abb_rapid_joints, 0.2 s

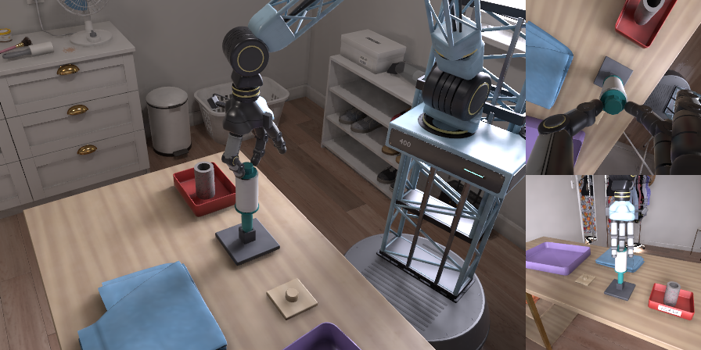R joints 4 23 -20 104 9 54 142, 644 -211 260, -1 0 -100, -99 -17 1, 36, tips 0 -30 176, 30 110 169, 0 29 178, -30 104 173. Torso joints 471. Camera 1285 475 907, -58 -57 -59, -71 70 1
MoveAbsJ [4.1,23.2,-19.8,104.5,9.5,54.5,142.0], vmax, fine, tool0;
g_MoveTo 36.0;
Set_thumb [0.0,-29.8,175.8];
Set_index [30.3,109.7,169.2];
Set_middle [0.0,29.5,178.3];
Set_ring [-30.3,103.7,172.8];
Set_torso [471.4];

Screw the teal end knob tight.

MoveAbsJ [7.1,22.8,-16.0,104.5,7.4,54.3,128.2], vmax, fine, tool0;
g_MoveTo 44.5;
Set_thumb [0.0,-36.0,175.7];
Set_index [30.3,120.6,160.7];
Set_middle [0.0,32.0,178.3];
Set_ring [-30.3,119.0,161.8];
